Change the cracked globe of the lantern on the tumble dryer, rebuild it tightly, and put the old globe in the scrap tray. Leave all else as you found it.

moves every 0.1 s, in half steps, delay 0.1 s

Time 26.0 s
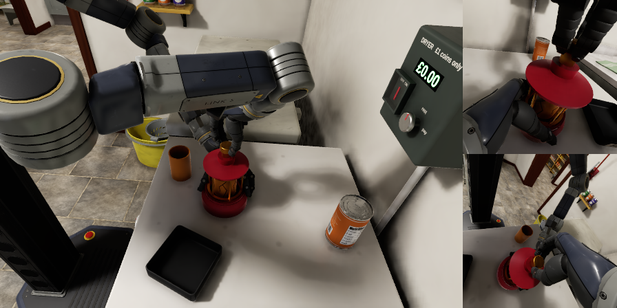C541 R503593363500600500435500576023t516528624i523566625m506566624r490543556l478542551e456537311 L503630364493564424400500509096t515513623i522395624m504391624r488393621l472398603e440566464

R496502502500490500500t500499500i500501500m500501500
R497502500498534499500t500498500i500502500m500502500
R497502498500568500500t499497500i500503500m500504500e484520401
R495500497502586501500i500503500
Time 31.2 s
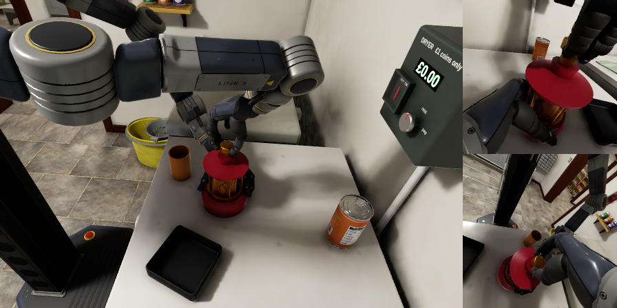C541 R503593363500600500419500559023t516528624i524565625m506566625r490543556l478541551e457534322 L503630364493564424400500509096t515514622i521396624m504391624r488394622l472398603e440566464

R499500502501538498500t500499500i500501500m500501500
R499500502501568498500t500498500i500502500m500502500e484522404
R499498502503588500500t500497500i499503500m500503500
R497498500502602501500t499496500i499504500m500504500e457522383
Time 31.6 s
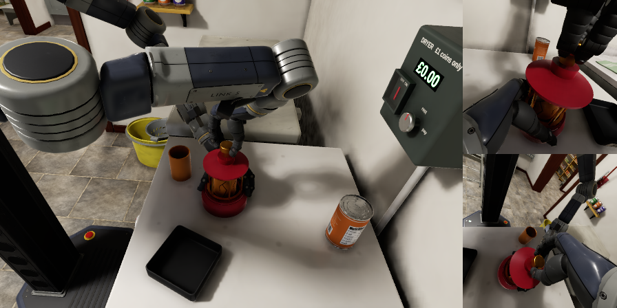C541 R503593363501600499438501578026t517526624i525567625m507568625r490543556l478541551e455537309 L503630364493564424400500509096t515514622i521396624m504392624r488394622l472398603e440566464

R497498500503606500500t500497500m500502500
R496498499503602500500
R497496500503596500500t500499500r500498504l500499502e464494436
R497498500503586500500t499500500r500499504l501498505
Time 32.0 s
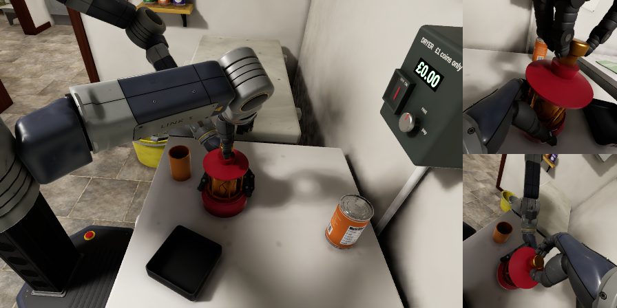C541 R503593363500600499509501600033t516523624i524571625m507571625r490543556l478541551e445541287 L503630364493564424400500509096t515514622i521396624m504392624r488394622l472398603e439566464

R497498500500578500500r500498507l500499504
R496498502500574500500t499500500
R499498502502572501500r500500503l500500502
R497500500502572501500r500500502
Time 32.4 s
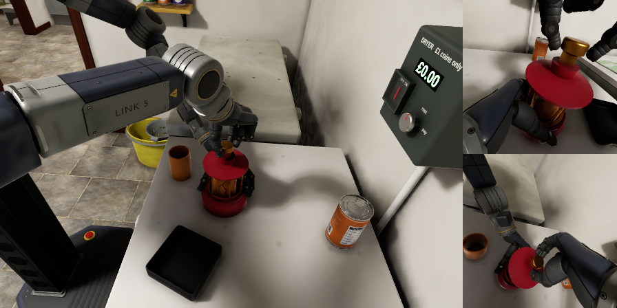C541 R503593363500600499564500577033t515522624i524571625m507571625r490541562l478540556e442535279 L503630364493564424400500509096t515514622i521396624m504392624r488394622l472398603e440566464

R497500500500574500500r500500502
R500498500501582498500r500500502l500500502
R500498500501592498500r500500502
R500498500500600500500e539516573 Lt496468505i497515503m501515502r502509502
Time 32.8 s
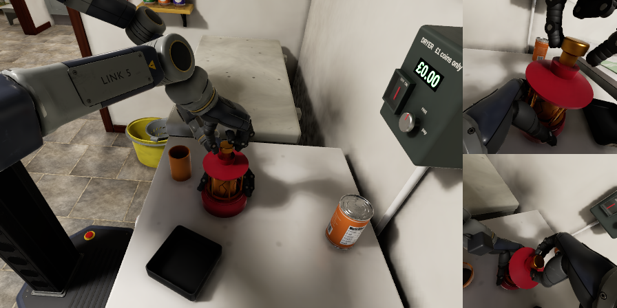C541 R503593363500600500597500523033t515522624i524571625m507571625r490541565l478540558e446535286 L503630364493564424400500509096t515514622i521396624m504392624r488394622l472398603e440566464

R500498500500608500500l501500501
R500498500500612500500e540512603
R497500498499610502500t500502500i500498500m500498500l501499501
R496498499499580502500t500505500i500495500m500495500
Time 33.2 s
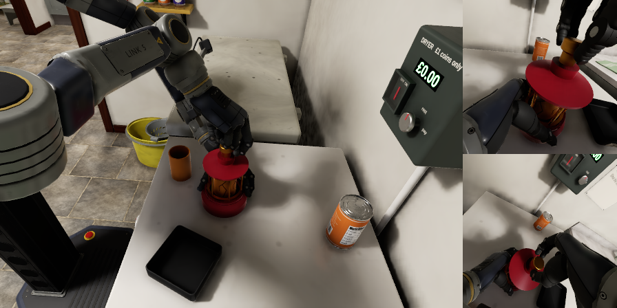C541 R503593363501600501590500456033t515522624i524571625m507571625r490541566l479540559e453537300 L503630364493564424400500509096t515514622i521396624m504392625r488394622l472398603e440566464

R496500499499538502500
R497500498499512502500t500505500i500495500m500495500
R496500495500504500500t500504499i500499499m500498499
R497500498500470500500t501512497i499496499m499496498r500500497l500500498e497490473
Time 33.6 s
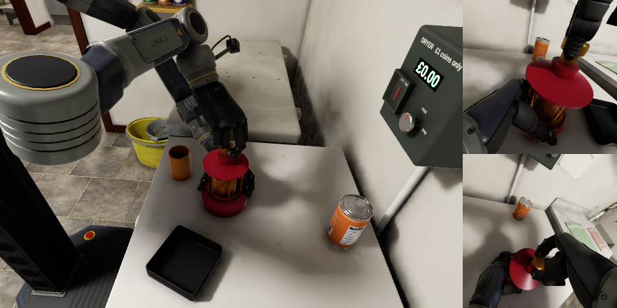C541 R503593363500600500567500426026t515525625i524566625m507567626r490541566l479539560e455539311 L503630364493564424400500509096t515514622i521396624m504392625r488394622l472398603e439566464

R498502499500422500500t502518495i499494498m499493497
R500500497500396500500t501518495i499493498r500500497l501500497e473486403
R498498496500388500500t501518495i499492498m500491497r500500497l501501497
R500500497500392500500t500518495r500500497e459488408
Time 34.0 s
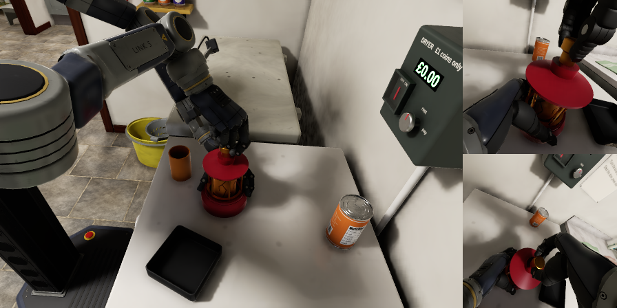C541 R503593364500600500593500464023t516527624i523565625m506566625r490541564l479539557e452537298 L503630364493564424400500509096t515514622i521396624m504391625r488394622l472398603e439566464

R500500497501400498500r500500497l500500498e464476426
R500500497501408498500i499493498r500500497l500500498e472470446
R500500497500418500500
R501500498500426500500t499518495m500493498r500501497l500501498
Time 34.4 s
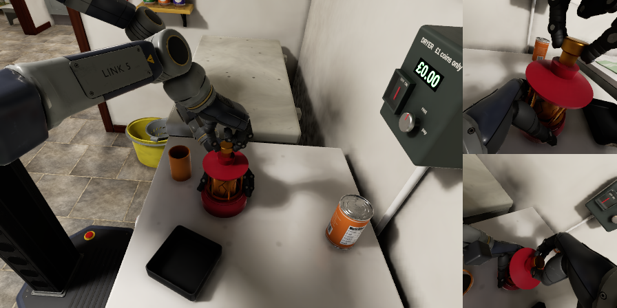C541 R503593364500600500593500537023t516527624i523564625m506565625r490540560l479539554e445532282 L503630364493564424400500509096t515514622i521396624m504392625r488394622l472398603e439566464

R501500498501430498500
R501500498501430498500
R501500498501430498500r499501498l500501499
R503500500503428500500
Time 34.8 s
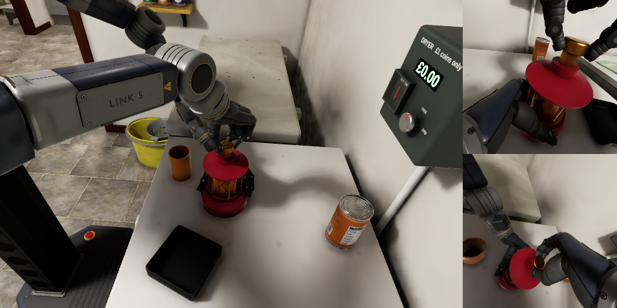C541 R502593363500600499561501580023t516527624i523564625m506566625r490541558l479540552e442534280 L503630364493564424400500509096t515514622i521396624m504392625r488394622l472398603e439566464

R503498500500420500500
R503500500500408500500t498518494r500501499l500501499
R502500501500400500500
R502500501500392500500
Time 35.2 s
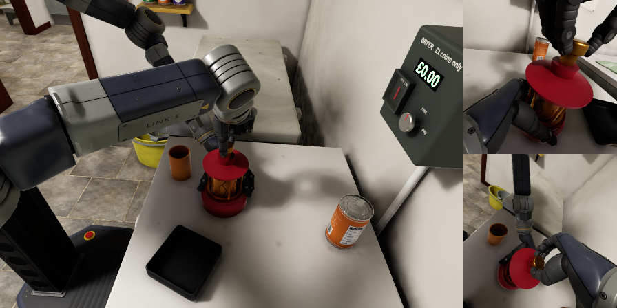C541 R503593363500600499496501600023t517528624i524565625m506566625r490542556l478542551e448540292 L503630364493564424400500509096t515514622i521396624m504391625r488394622l472398603e439566464

R502500501500396500500
R500500503502406501500t496517495m500492497 Li499516504r501510502
R499500502500416500500
R498500503500446500500
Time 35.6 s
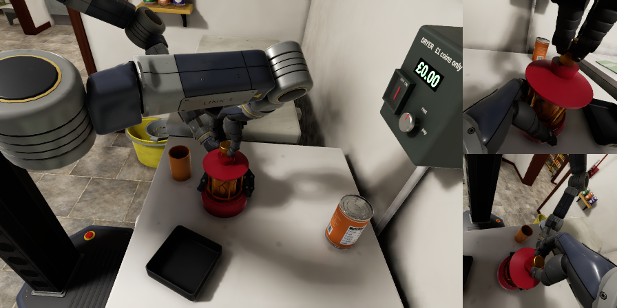C541 R503593363500600500436500577023t517528624i524565625m506566625r490543556l478542551e456537311 L503630364493564424400500509096t515514622i521396624m504392625r488394622l472398603e439566464

hold
hold
hold
R498500503501502498500t498509498i499496499m500495499
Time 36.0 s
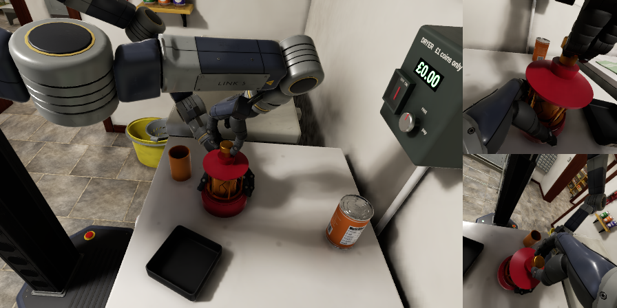C541 R503593363500600500420500560023t516528624i524565625m506566625r490543556l478542551e457535322 L503630364493564424400500509096t515514622i521396625m504392625r488394622l472398603e439566464

R498500503501508498500t500501500i500499500m500499500
R498500503500538500500t500499500i500501500m500501500e493508444
R498500503500568500500t500498500i500503500m500503500
R497500500503588500500t499497500i500504500m500504500
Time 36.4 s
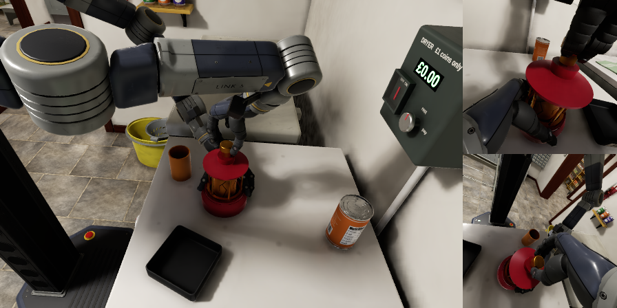C541 R503593363500600499427501569025t517526624i524566625m507567625r490543556l478542551e457535316 L503630364493564423400500509096t515514622i521396625m504392625r488394622l472398603e439566464

R498498499503600500500
R498498499503606500500e451522395
R497498500503602500500t500499500r500498502l500499501
R496498499502596501500t500499500i500501500r500498506l501498505
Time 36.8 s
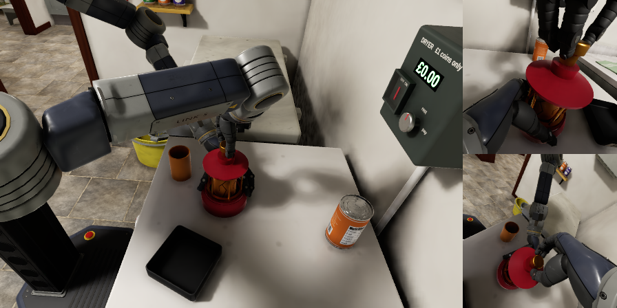C541 R503593363500600499490501600032t515524624i524570625m507571625r490543556l478542551e448541291 L503630364493564424400500509096t515514622i521396625m504392625r488394622l472398603e439566464

R497498500502586501500r500500505l500498503e476480454
R497498500501578498500r500499504l501498506e486478471
R497498500501574498500r500500502
R497498500502574501500r500500502l501499504
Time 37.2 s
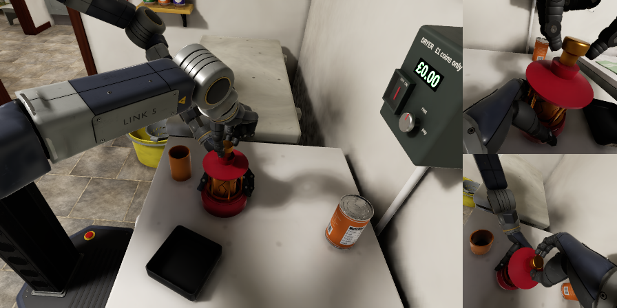C541 R503593363501600500558500581033t515523624i524571625m507571625r490541561l478539556e441538279 L503630364493564424400500509096t515514622i521396625m504392625r488394622l472398603e439566464

R497500500502574501500r500500502
R499500502500576500500r500500502
R500500500500584500500r500500502l500500501
R501498498500594500500r500500502e534506556
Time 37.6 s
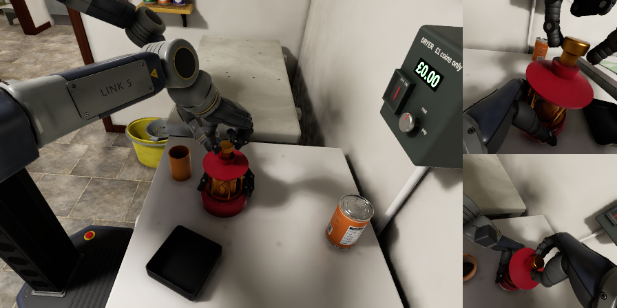C541 R503593364500600500593500538033t515523624i524571625m507571625r490541564l479539559e444537283 L503630364493564424400500509096t515514622i521396625m504392625r488394622l472398603e439566464

R500498500500602500500
R500498500500608500500e542510590
R498498499500610500500
R497500498499608502500t500502500i500498500m500497500e530512604
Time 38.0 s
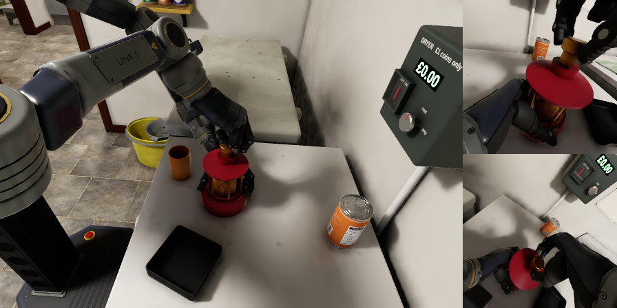C541 R503593364500600501596500473033t515523624i524571625m507571625r490541566l478539560e451539296 L503630364493564424400500509096t515514622i521396625m504392625r488394622l472398603e439566464

R496500499499576502500t500505500i500495500m500495500
R496500499497534500500m500495500
R497500498499510502500t500504500i500495500m500495500
R498500496t500504499i499499500m500497499
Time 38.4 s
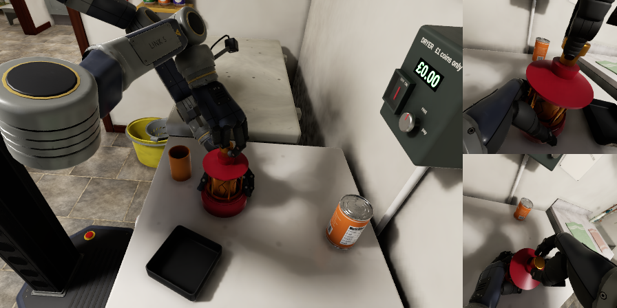C541 R503593364501600500568500427027t515526624i524567625m507568626r490541566l478539560e455541311 L503630364493564423400500509096t515514622i522396625m504392625r488394622l472398603e439566464

R498500496500466500500t501511497i499497499m499494498r500500498l501501498
R498500499500420500500t501518495i499494498m499492496r500500497e483488423
R498500496500394500500t501518495i499493498l501500497
R498498496500388500500t500518495i499493498m500491497r500500497l501500497e463486399
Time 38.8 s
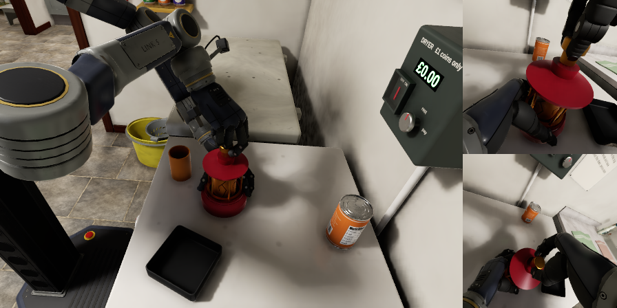C541 R503593364500600500585500447024t516527624i523565625m506566625r490541564l479539558e453540303 L503630364493564423400500509096t515514622i522396625m504392625r488394622l472398603e439566464

R500498497501388498500r500500497
R498500499501390498500l500500498e460478421
R498500499501402498500r500500497l500500498e471466443
R501500498500418500500l500500498
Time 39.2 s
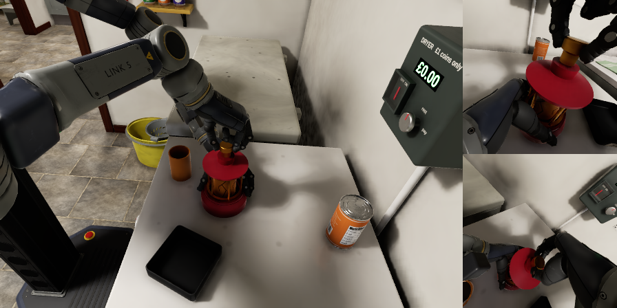C541 R502593364500600499593500536023t516527624i523565625m506566625r490541560l479539555e444534282 L503630364493564424400500509096t515514622i521396625m504392625r488394622l472398603e439566464

R501498498500426500500
R501498498503428500500t499518495r500501498l500501498
R503500500503428500500
R503498500501428498500
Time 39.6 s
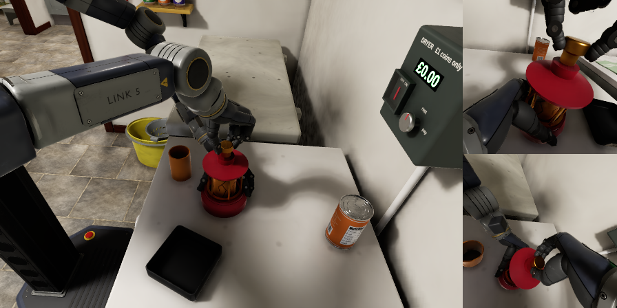C541 R502593364500600499566501575023t516527624i523564625m506566625r490541558l479540553e442534279 L503630364493564424400500509096t515514622i521396625m504392625r488394622l472398603e439566464

R503498500501422498500t498518494r499501499l500501499
R502498501500414500500
R502500501502406501500
R502500501502398501500t497518495r500501499l500501499
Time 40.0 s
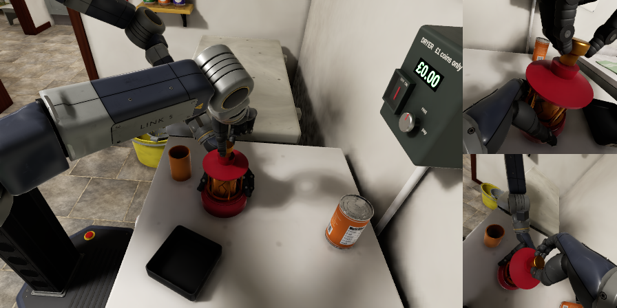C541 R502593363500600499514501599023t517527624i524565625m506566625r490542557l478541552e445541286 L503630364493564424400500509096t515514622i521396625m504392625r488394622l472398603e439566464

R502500501500394500500
R500500503501400498500e548464624
R500500503500410500500
R499498504500430500500
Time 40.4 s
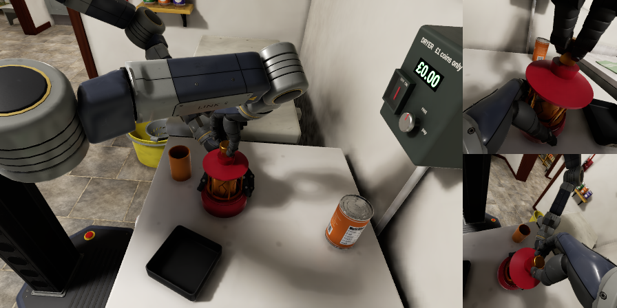C541 R503593363500600500436500577023t517528624i524565625m506566625r490543556l478542551e456536314 L503630364493564424400500509096t515514622i521396625m504392625r488394622l472398603e439566464

R498498503500464500500 Li498515503m501515502r502510502
hold
Rt496517495
hold
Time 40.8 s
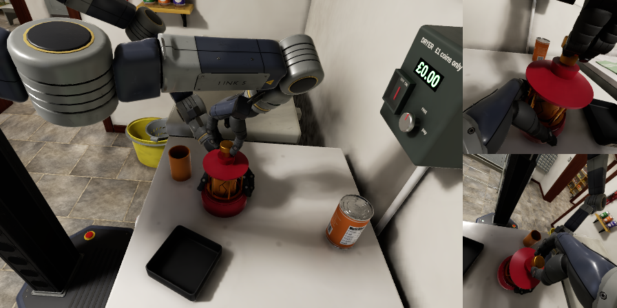C541 R503593363500600500420500560023t517528624i524565625m506566625r490543556l478542551e457534321 L503630364493564424400500509096t515514622i521396625m504392625r488394622l472398603e439566464

Rt498509497i500496499m500495498
R498498503500502500500t501501500i500499500m500499500
R498500503501520498500t501499500i500501500m500501500
R498500503501554498500t500498500i499503500m500502500
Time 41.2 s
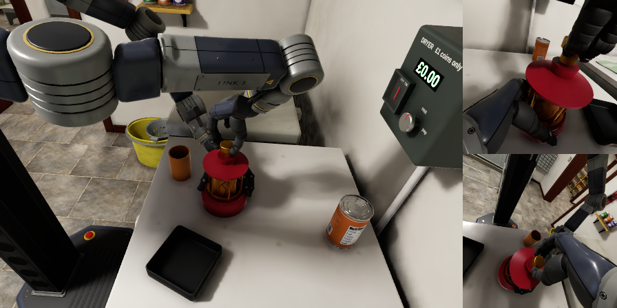C541 R503593363500600499420500560024t516527624i524565625m506567625r490543556l478542551e457534321 L503630364493564424400500509096t515514622i521396625m504392625r488394622l472398603e439566464

R497500500502580501500t499497500i499504500m500504500e475528392
R498498499502596501500
R496498499503604500500t500498500i500502500e452528386
R497498500501604498500r500498502l500499501
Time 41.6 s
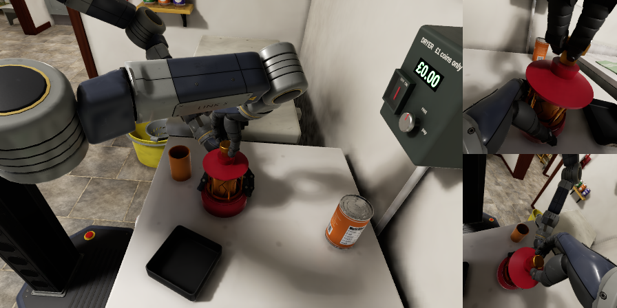C541 R503593363500600499461501592031t516524624i523569625m506571626r490543556l478542551e452539300 L503630364493564424400500509096t515514622i521396625m504392625r488394622l472398603e439566464

R497498500503600500500t499499500r500498506l501498505e458504424
R497498500503592500500t499499500i500501500l500498504
R497498500503582500500l501498504
R497498500502576501500r500500502l501499504
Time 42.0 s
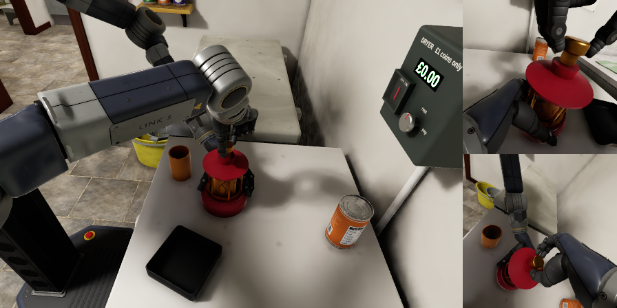C541 R503593363500600500540500591033t516523624i523571625m506571626r490541561l478540555e442539281 L503630364493564424400500509096t515514622i521396625m504392625r488394622l472398603e439566464

R497498500502574501500r500500502l501499504
R497500500500574500500r500500502l500500503
R498500499500574500500r500500502
R500498500500580500500r500500502l500500501
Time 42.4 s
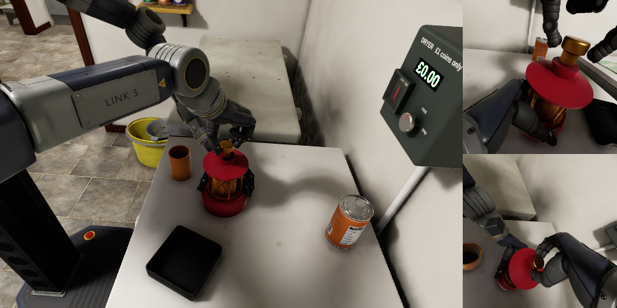C541 R503593363500600500578500562034t515523624i523571625m506571626r490540563l479539559e442535280 L503630364493564424400500509096t515514622i521396625m504392625r488394622l472398603e439566464

R500498500500588500500r500500502
R500498500500596500500e536512564
R500498500500606500500
R498498499500610500500e541514599
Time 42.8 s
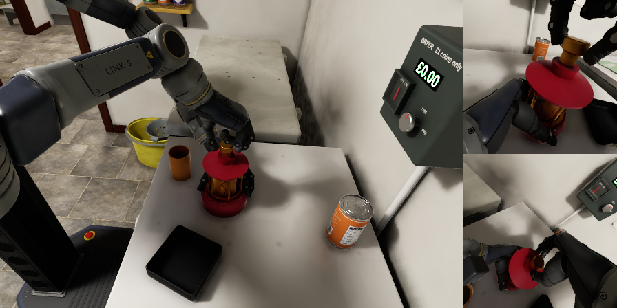C541 R503593363500600500600500503034t515523624i523571625m506571626r490540566l478539559e447537288 L503630364493564424400500509096t515514622i521396625m504392625r488394622l472398603e439566464

R498500499500612500500
R497500498499596502500t500505500i500496500m500494500e525508593
R494502498499554502500
R497500498499520502500i500496500
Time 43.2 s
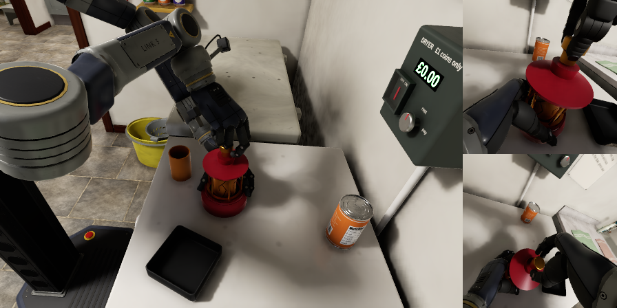C541 R503593364500600501574500432032t515523624i523571625m506570626r490540566l478539560e454540308 L503630364493564424400500509096t515514622i521396625m504392625r488394622l472398603e439566464

R498500496499506502500t500499500i500496500m500499499
R497500498500486500500t500503499i501500500m500497499
R498500499500442500500t500510498i500497499m500494498r500500498l500501499
R498500499500406500500t501517495i499495498m500491497r500500497l501500497e477490411
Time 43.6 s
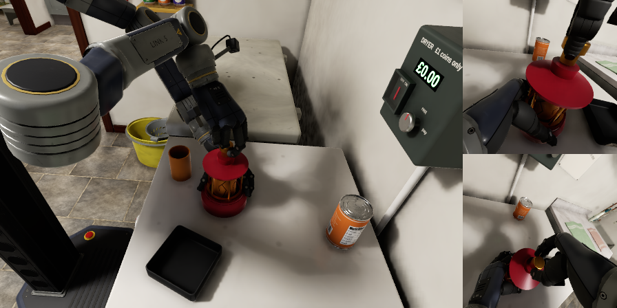C541 R503593364500600500574500433026t515525624i524566625m506567625r490540566l478539559e454540306 L503630364493564423400500509096t515514622i521396625m504392625r488394622l472398603e439566464

R497498498500390500500t501519495i499493498m500491497
R497498498500388500500m499491497r500500497l501501497e461484402
R498498499501390498500r500500497l501501497
R498500499501396498500e467470436
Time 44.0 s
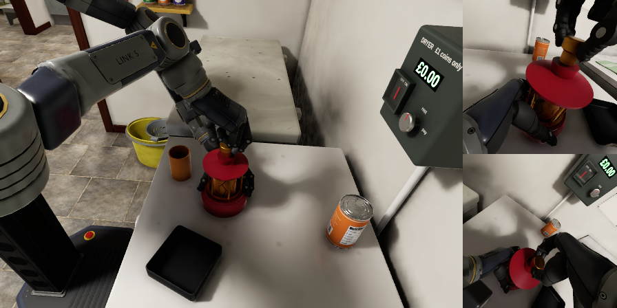C541 R503593364499600500600501497023t516527624i524565624m506566625r490540563l479539557e448537290 L503630364493564424400500509096t515514622i521396625m504392625r488394622l472398603e439566464

R500500497500410500500r500500497l500500498
R501498498502424501500
R501498498502428501500t499517495r500501497l500500498
R501500498501428498500
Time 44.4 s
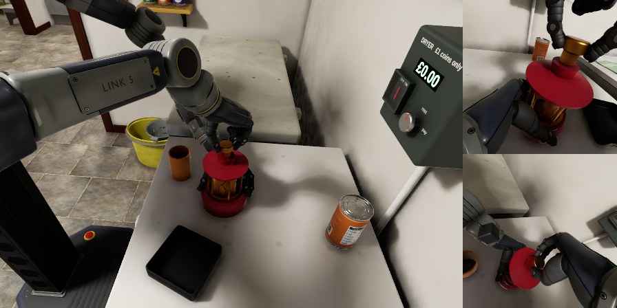C541 R502593363500600499575501566023t517527624i524565624m505566625r490540559l479540554e442534279 L503630364493564424400500509096t516514622i521396625m504392625r488394622l472398603e439566464

R501500498501428498500
R500498500502426501500t498518495r500501498l500501499 Lr502511503
R502498501502418501500
R502498501502412501500
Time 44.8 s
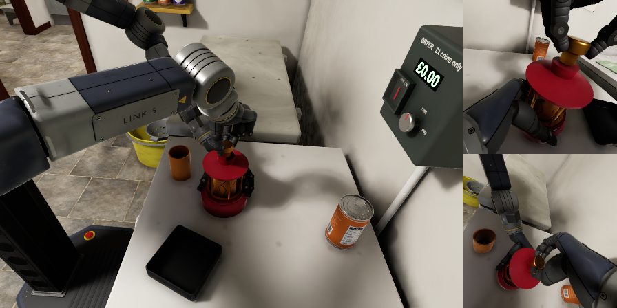C541 R502593363500600499529501596023t517528624i524565625m505566625r490542557l479540552e444540284 L503630364493564424400500509096t515514622i521396625m504392625r488394622l472398603e439566464

R502500501500402500500t497517495r499501499l500501499
R500500503500394500500
R500500503500396500500e552468621
R500500503499404502500
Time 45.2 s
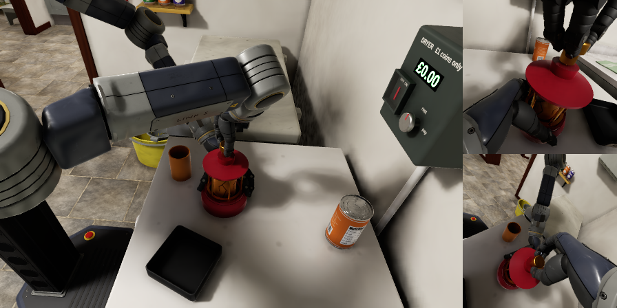C541 R503593363501600500466501594023t517528624i524565625m505566625r490542556l478542551e451540298 L503630364493564424400500509096t515514622i521396625m504392625r488394623l472398603e439566464

R499498502499416502500
R498498503502448501500
hold
hold
